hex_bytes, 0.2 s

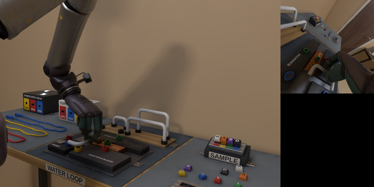R -138 277 775, 4 100 -3, 84 -5 -54, 7, tips 15 33 125, 24 56 126, 6 55 126, -10 41 58, -22 41 53. Camera 328, 1 17 98, 100 -4 0

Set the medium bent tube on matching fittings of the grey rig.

8007FA826800800800FFF800800800800800800800800800800800800800800800
